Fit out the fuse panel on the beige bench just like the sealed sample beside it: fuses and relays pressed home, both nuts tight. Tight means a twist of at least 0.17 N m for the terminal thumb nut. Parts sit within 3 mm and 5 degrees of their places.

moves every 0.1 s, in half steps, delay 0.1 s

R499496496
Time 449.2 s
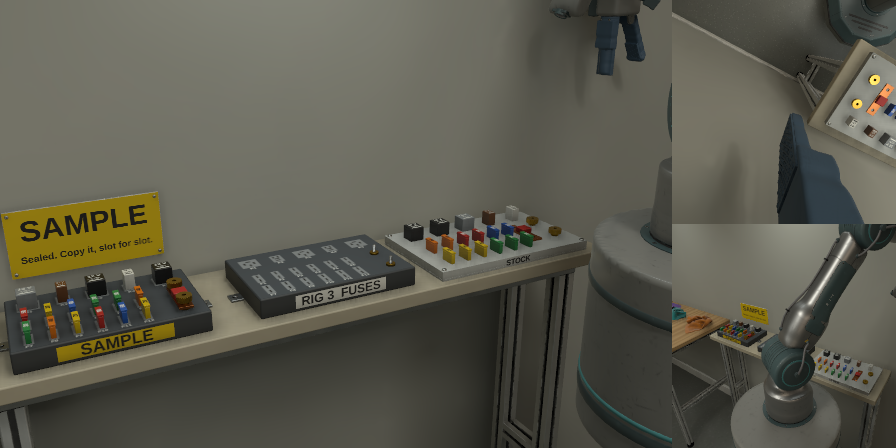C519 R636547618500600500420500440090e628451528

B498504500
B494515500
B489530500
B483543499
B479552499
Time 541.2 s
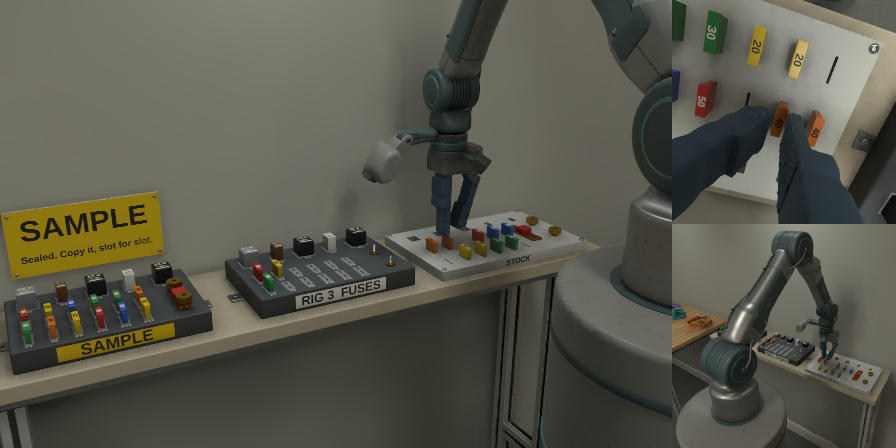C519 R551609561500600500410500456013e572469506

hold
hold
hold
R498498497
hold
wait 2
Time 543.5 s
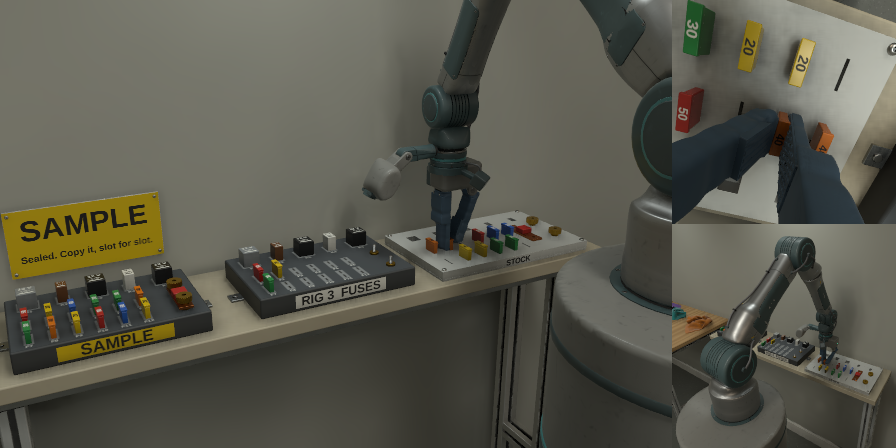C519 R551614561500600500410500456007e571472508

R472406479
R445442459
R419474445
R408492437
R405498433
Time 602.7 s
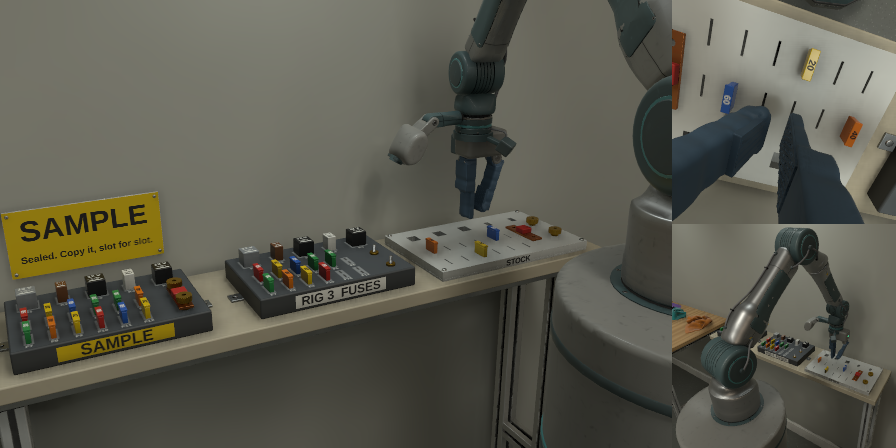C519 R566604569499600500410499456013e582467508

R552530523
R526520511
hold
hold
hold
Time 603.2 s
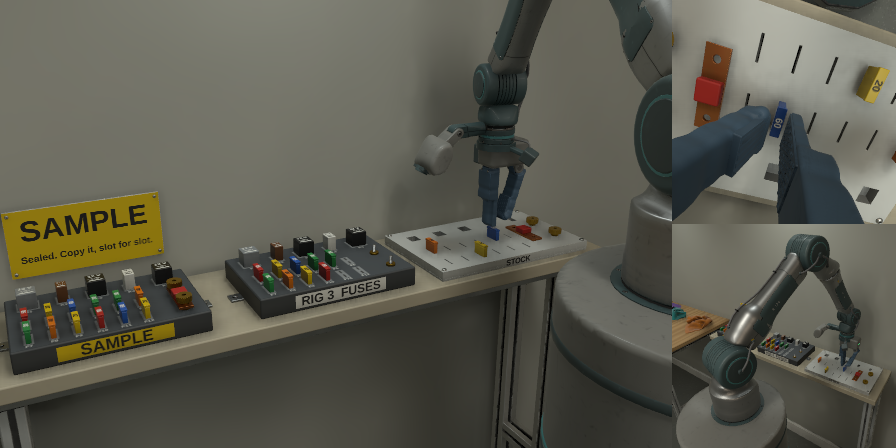C519 R574609572500600500410500456013e585471512

hold
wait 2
R498496497
hold
R498496497
hold
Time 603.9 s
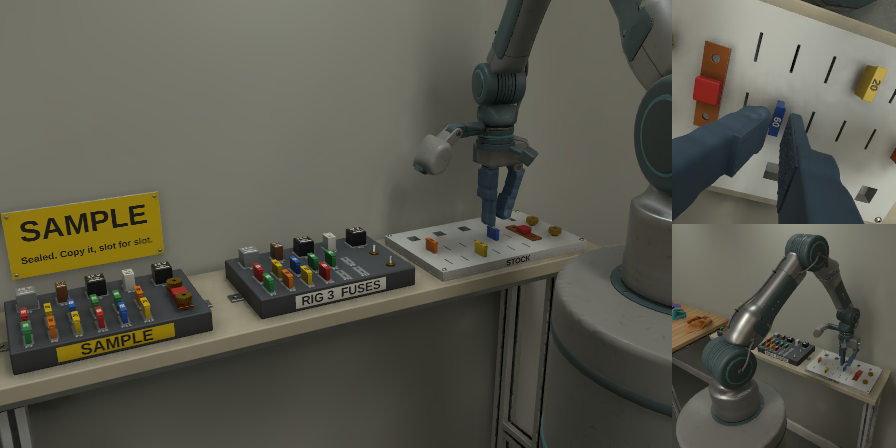C519 R573609572500600500410500456013e585471512

hold
R500502497
R500510497
R500528497
R502540499
R502532499
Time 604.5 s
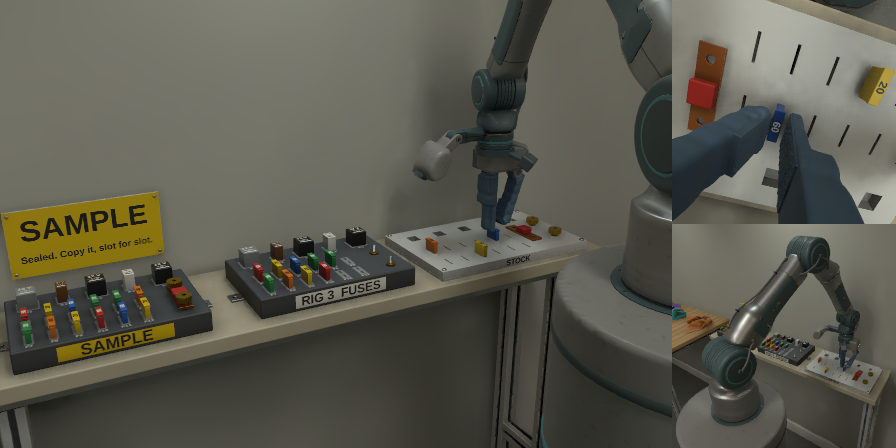C519 R573614572500600500410500456013e584474514

R503514500
hold
R503498498
hold
R500498497500500500487
hold
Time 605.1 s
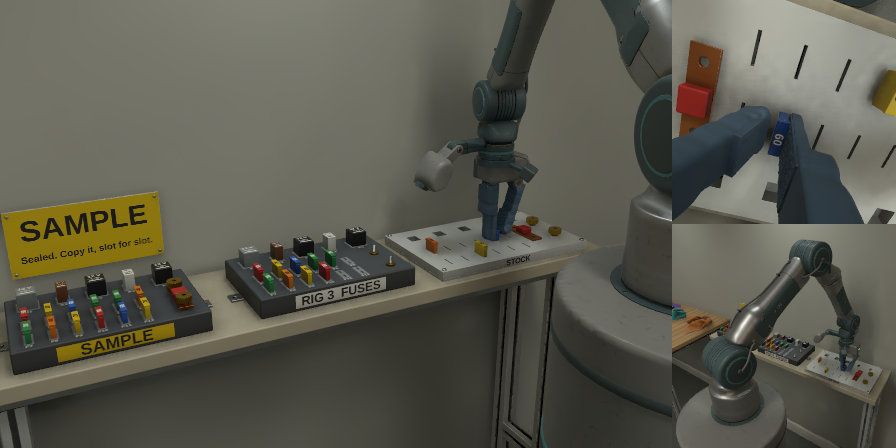C519 R574616573500600500410500456013e585475515

hold
hold
hold
hold
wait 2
R499452498
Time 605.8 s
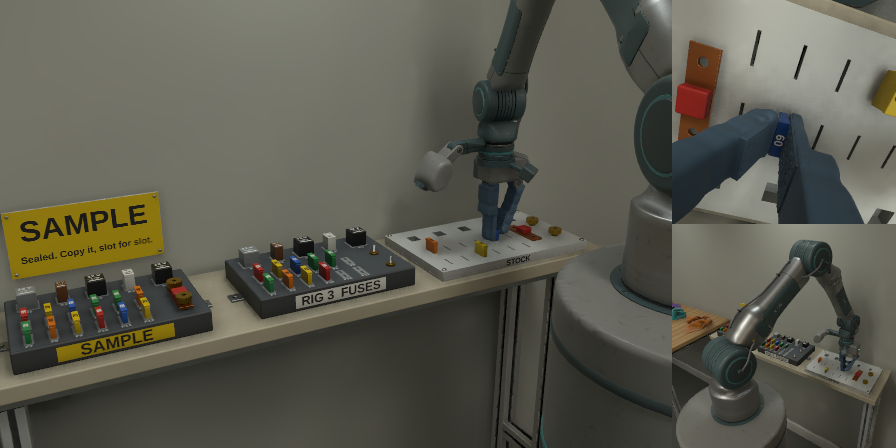C519 R574616572500600500410500456007e585476515

R494410495
R470406477
R442442456
R417474445
R406490438
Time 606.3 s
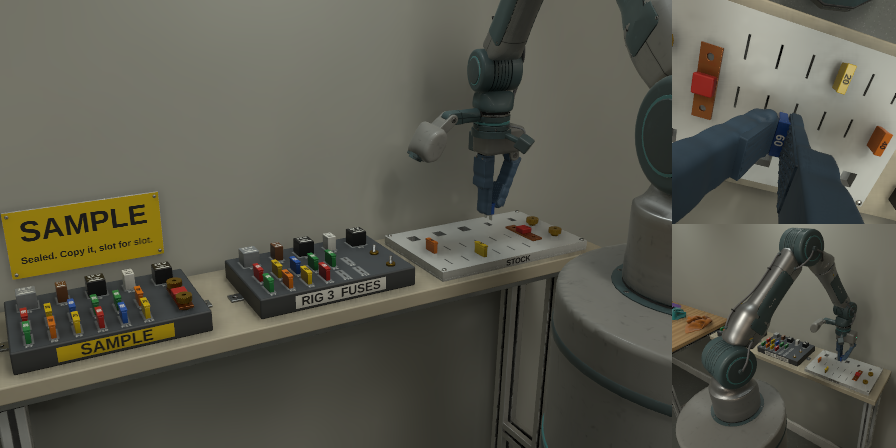C519 R566601567500600500410500456007e580464505

R403498433
R403498433
R403496433
R403496433
R403498433
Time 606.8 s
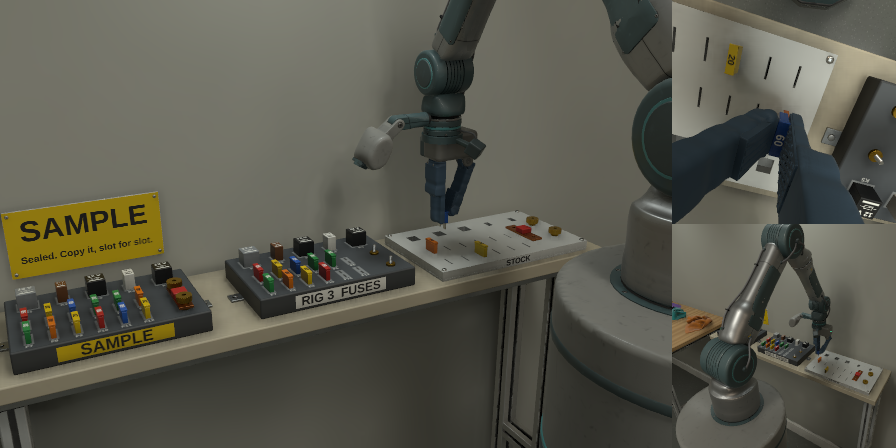C519 R542600551501600500410501456007e567461496

R404498435
R404498435
R404498435
R404498435
R406500438
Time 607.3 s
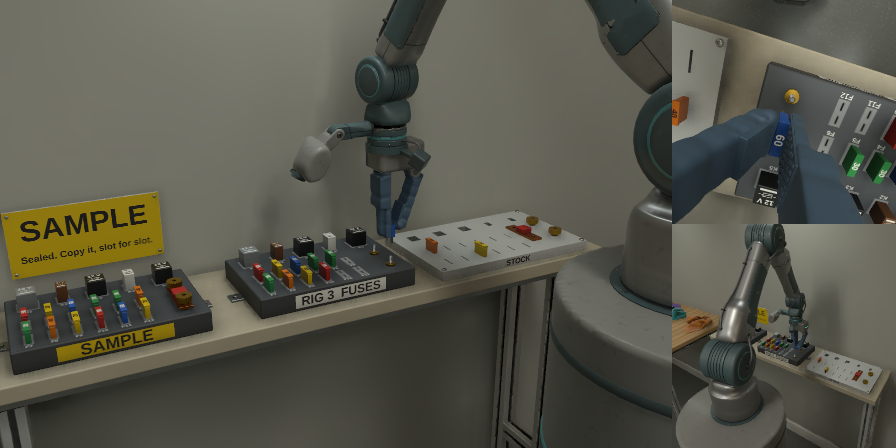C519 R515601533501600500410501456007e554462487

R421512447
R442526459
R468534477
R488532491
R502520499
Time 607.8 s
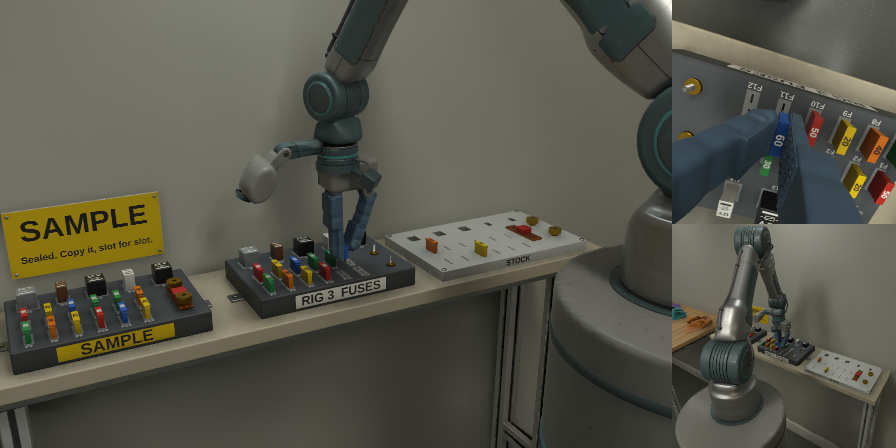C519 R502607524500600500410500456007e545467485

hold
hold
hold
hold
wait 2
R506498501
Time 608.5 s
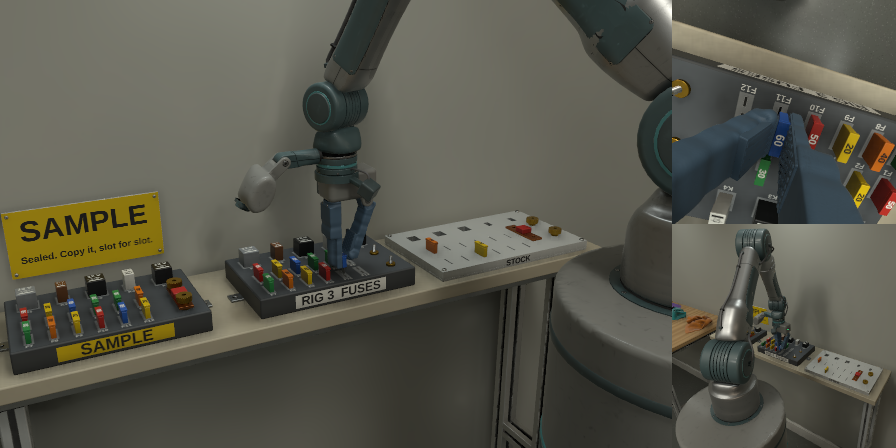C519 R502608524500600500410500456007e544467485

hold
hold
hold
R502500499
R500502497
R500510497
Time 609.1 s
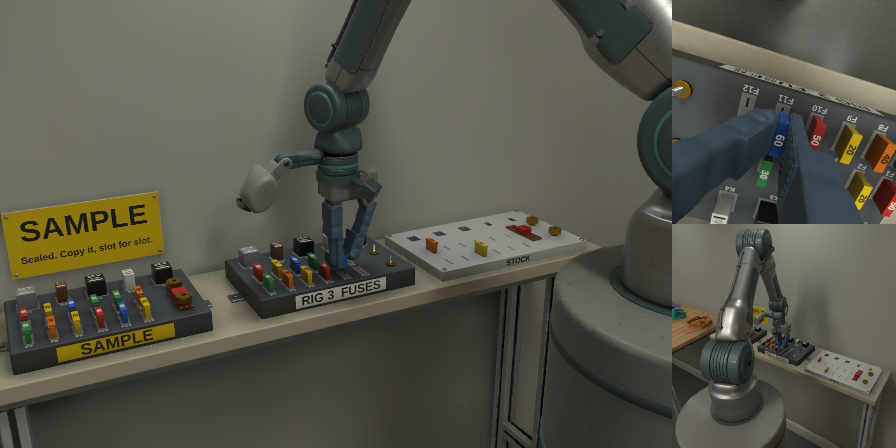C519 R502609524500600500410500456007e544467485

R502514499
R503510500
R502506499
R502502499
hold
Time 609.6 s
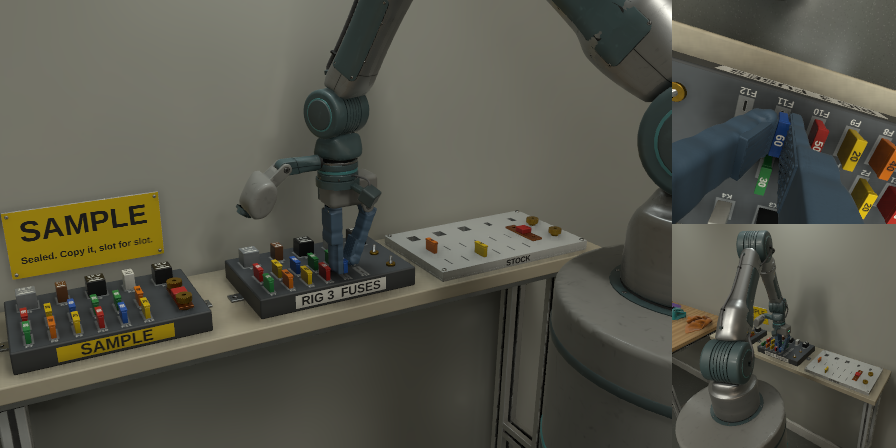C519 R502611524500600500410500456007e543469486

hold
R502512499
R502522499
R502522499
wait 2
R502504499
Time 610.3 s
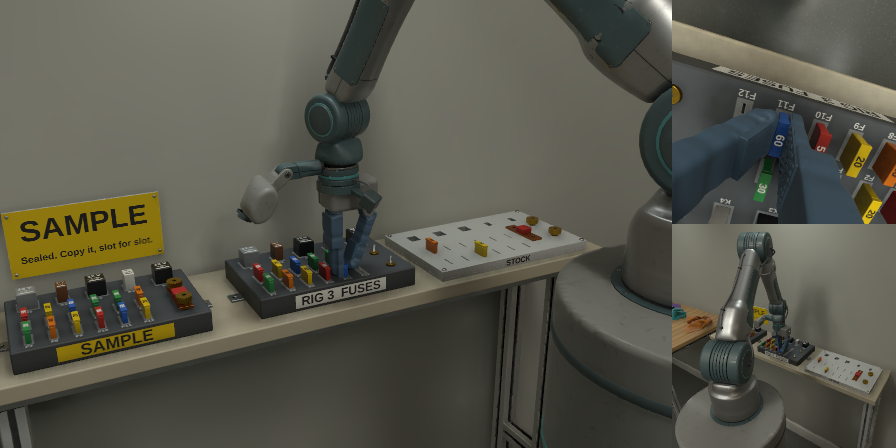C519 R502612524500600500410500456007e543470487

R502498499500500500510
R502496499500500500506
hold
hold
hold
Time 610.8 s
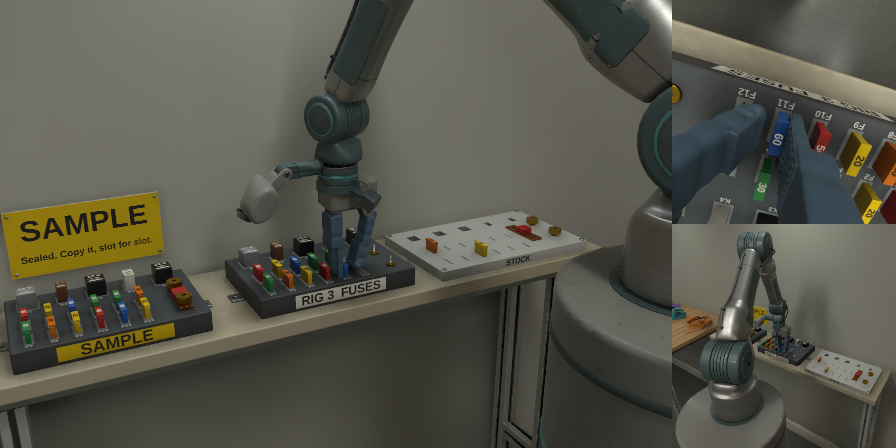C519 R502612524500600500410500456013e543469487

R502498499
R502498499
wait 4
R500458497
R502426499
R509432506
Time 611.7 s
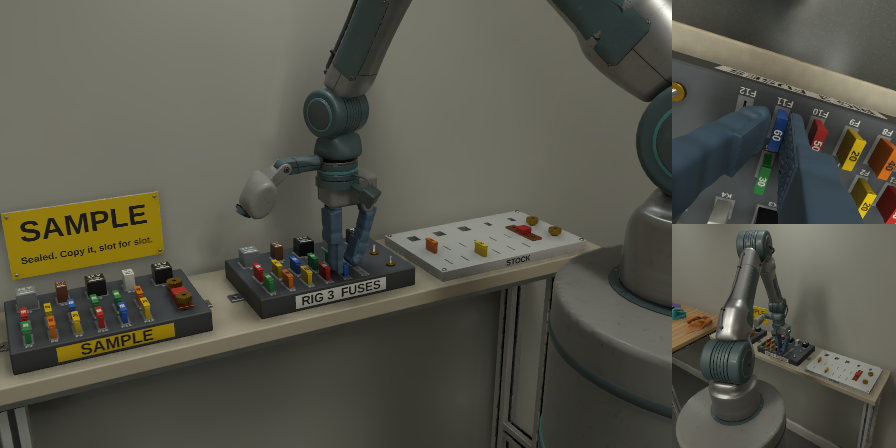C519 R502605524500600500410500456013e546465484

R526472518
R550496540
R573500558
R587498567
R590498567
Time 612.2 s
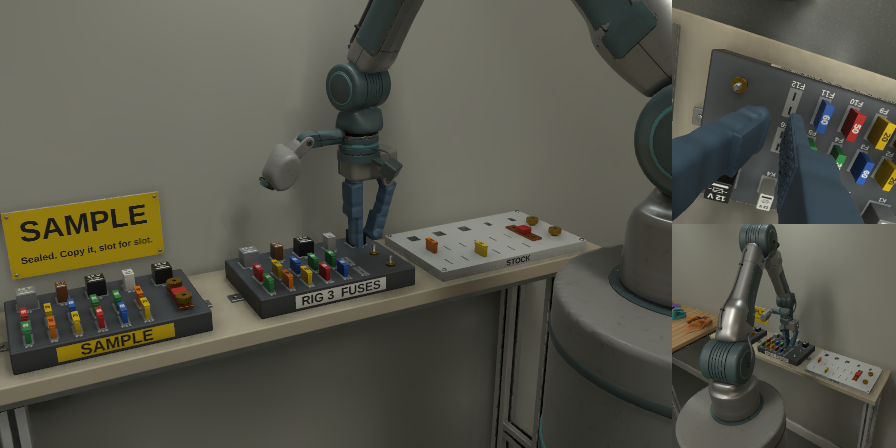C519 R515602535500600500410500456013e554463489

R589498566
R587500567
R587508567
R582520563
R567530550
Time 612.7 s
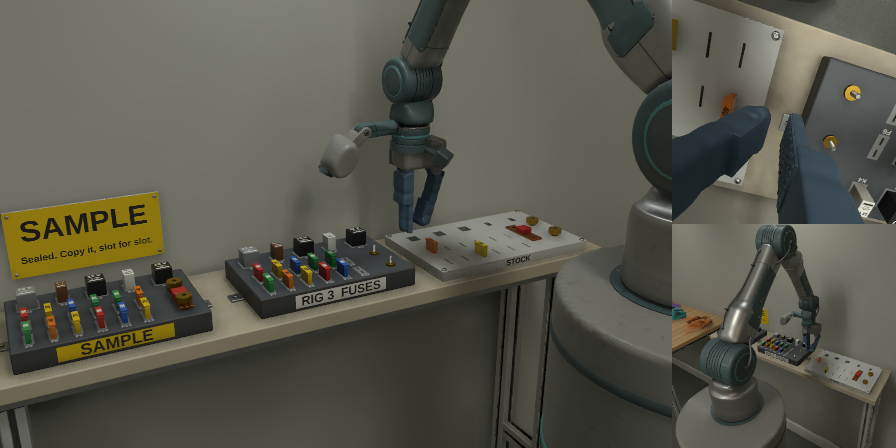C519 R537604552499600500410499456013e565465499

R546532535
R523520518
hold
hold
hold
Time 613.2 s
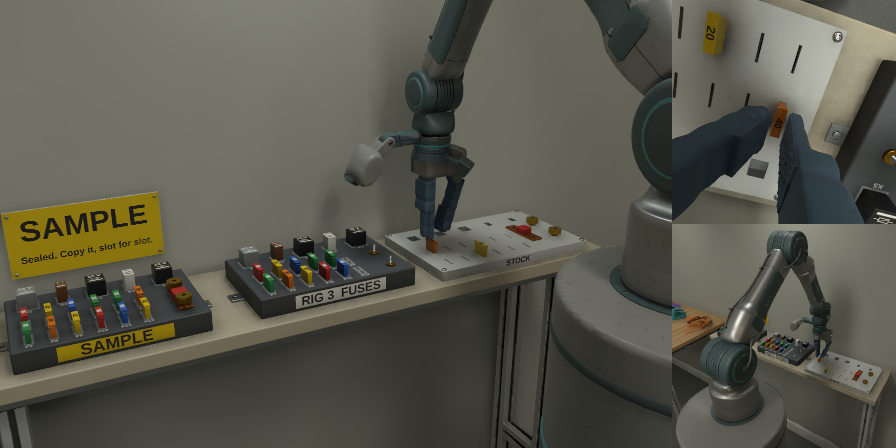C519 R543609557500600500410500456013e568469504

hold
hold
hold
R498496497
hold
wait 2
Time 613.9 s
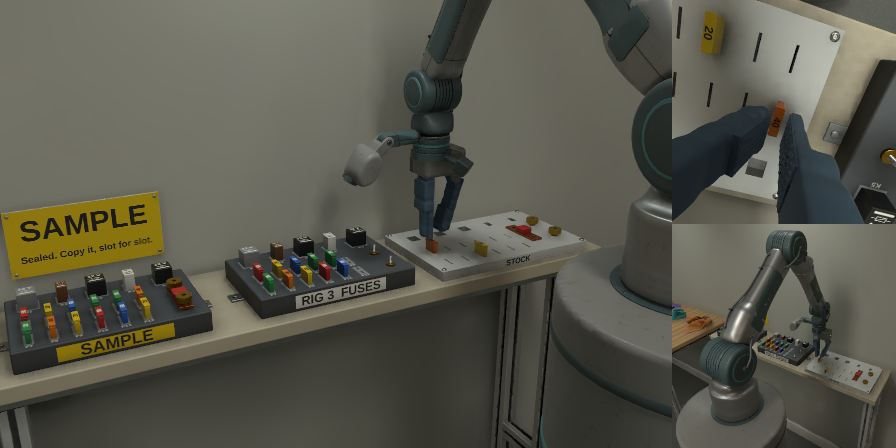C519 R542609557500600500410500456013e567468504

R502504499
R502512499
R502528499
R502538499
R504532499
R504514499500500500500
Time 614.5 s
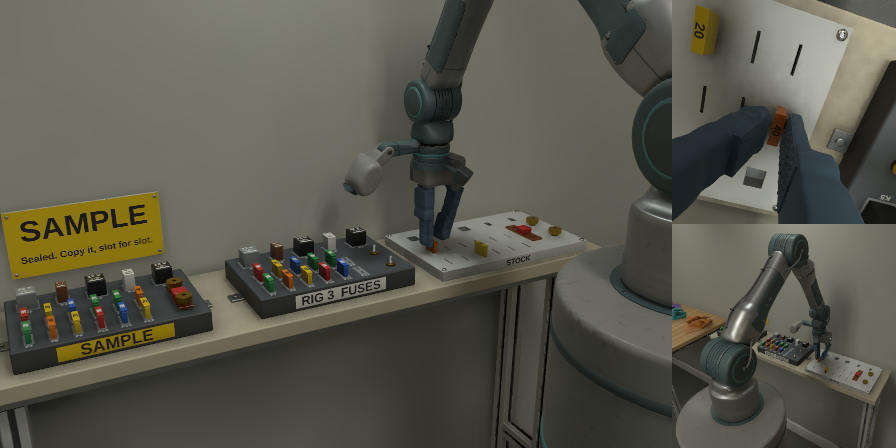C519 R543615558500600500410500456013e566473507

R504502499
hold
hold
R500498497500500500487
hold
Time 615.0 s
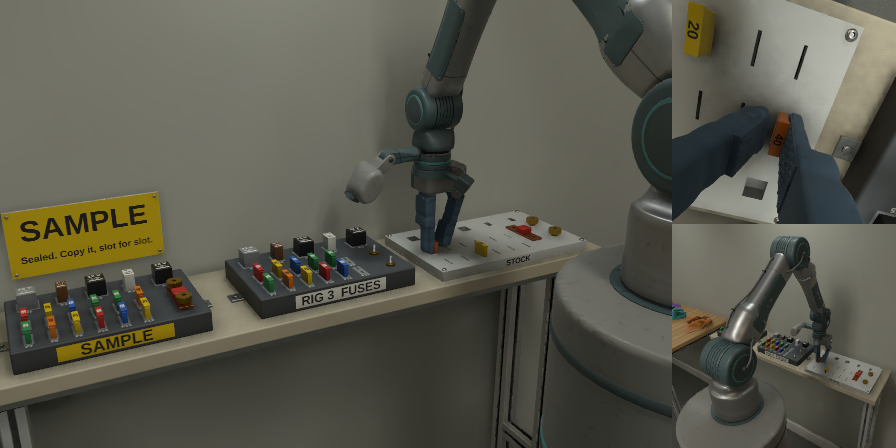C519 R543616558500600500410500456013e566473508

hold
hold
hold
hold
R500452500
R495412496
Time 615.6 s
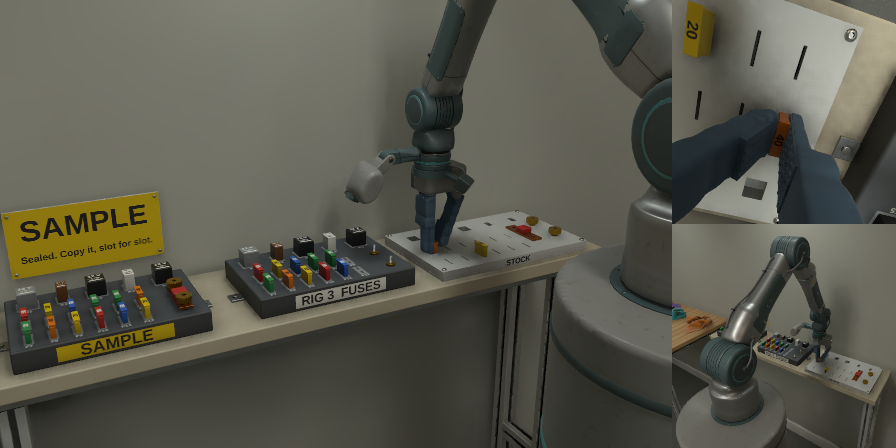C519 R543616558500600500410500456007e567472506

R476406485
R454442472
R428474464
R413490457
R410498453
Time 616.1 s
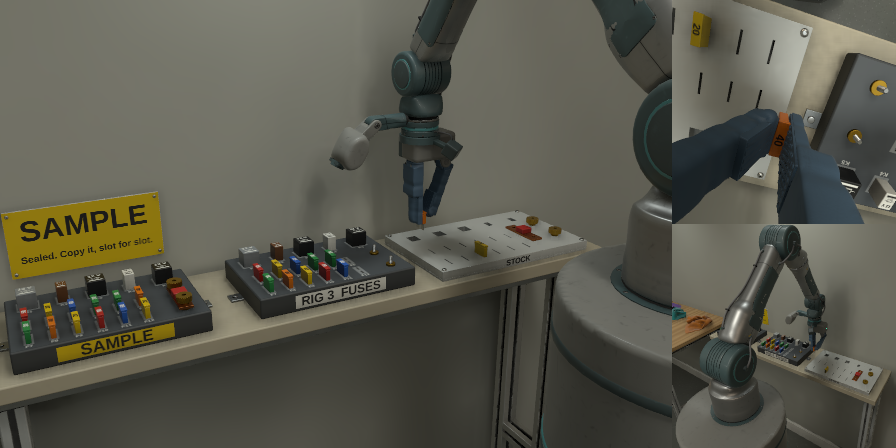C519 R533601553500600500410500456007e562464497

R410498453
R413498453
R415500456
R427512462
R444526472
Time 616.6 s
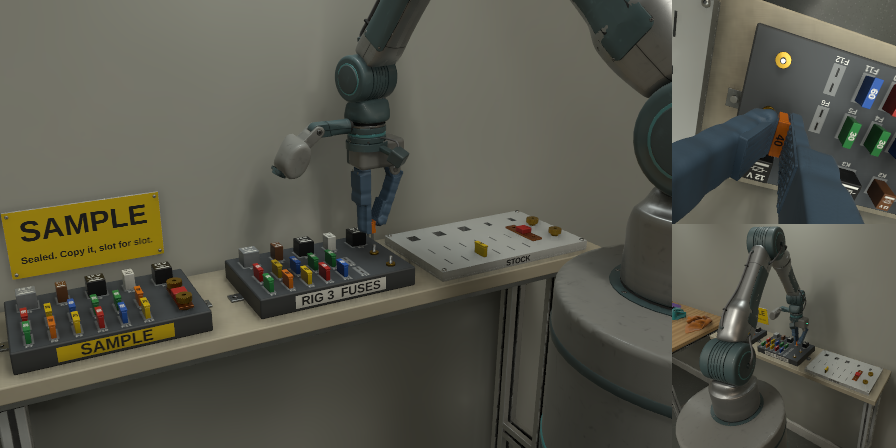C519 R510601541501600500410501456007e551467491

R470534483
R488532491
R500518497
R502506499
hold
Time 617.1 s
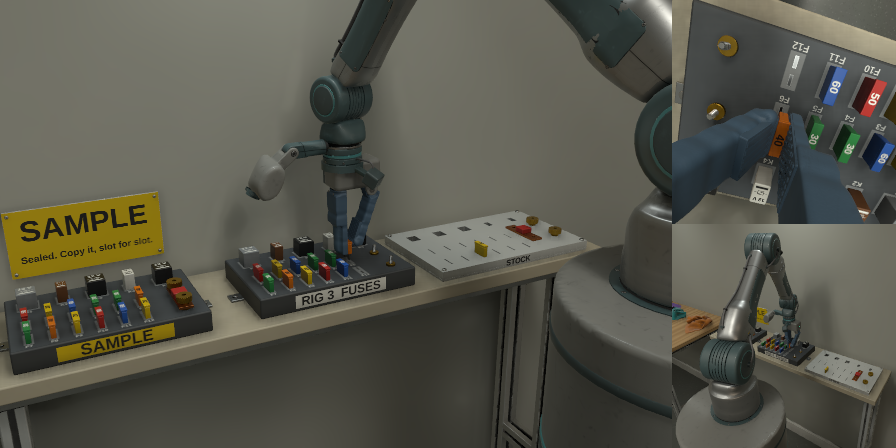C519 R504608538500600500410500456007e547471492

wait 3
R504496499
hold
hold
R502498499
hold
hold
R502500499
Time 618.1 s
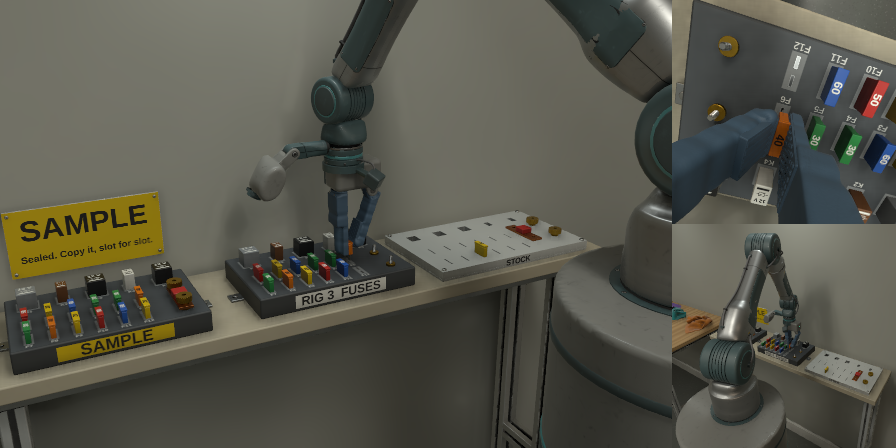C519 R505608538500600500410500456007e547471492

R502502499
R502510499
R502514499
R502512499
hold
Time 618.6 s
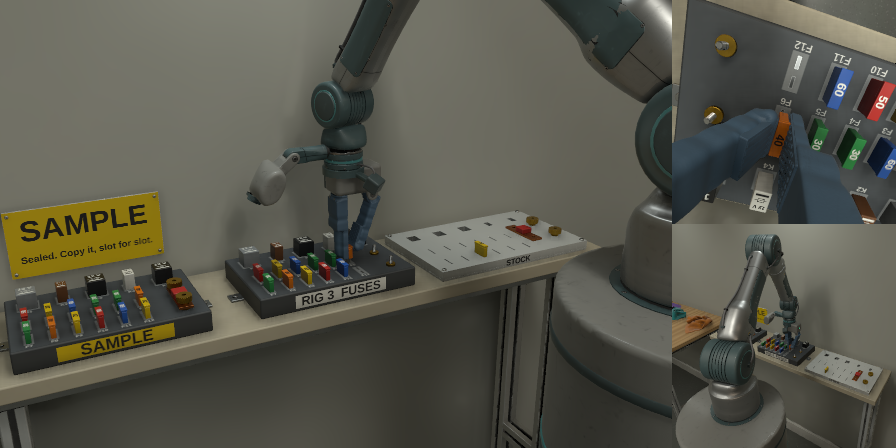C519 R505610538500600500410500456007e546472493

hold
hold
R502512499
R502522499
R502522499
hold
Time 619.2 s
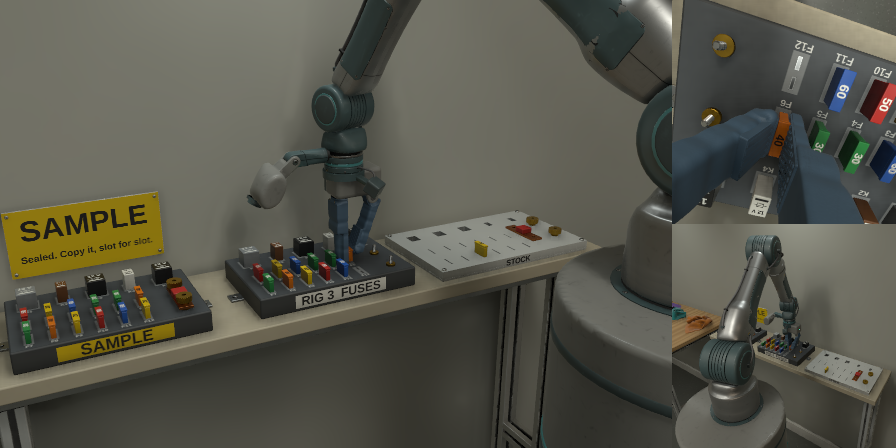C519 R505612538500600500410500456007e545474494

R502512499
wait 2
R502504499
R502498499500500500510
R502498499500500500506
hold
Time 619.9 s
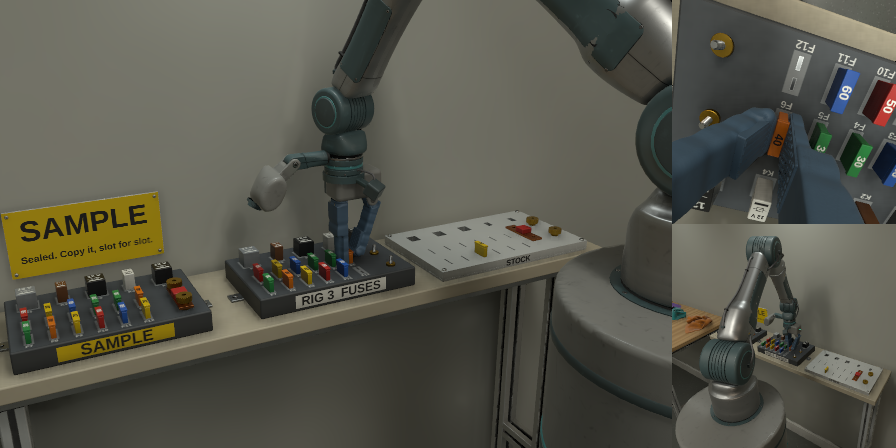C519 R505612538500600500410500456017e545473494

hold
hold
R502496499
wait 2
R500458497
R500426497
